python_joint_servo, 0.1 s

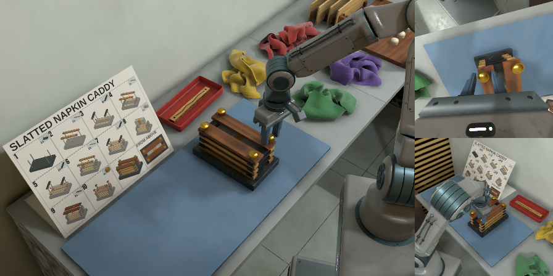R joints 88 28 77 128 -36 51 -135, 397 -148 144, 1 1 -100, 57 82 2, 35. Torso joints 502. Base. Camera 350 759 1091, 17 -66 -73, -97 -24 0
arm.servo_j([1.537, 0.495, 1.337, 2.226, -0.620, 0.885, -2.350])
arm.gripper.move(0.035)
torso.move(0.502)
base.move(0.000, 0.000, 0.000)

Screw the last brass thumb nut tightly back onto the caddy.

arm.servo_j([1.570, 0.558, 1.403, 2.234, -0.699, 0.918, -2.562])
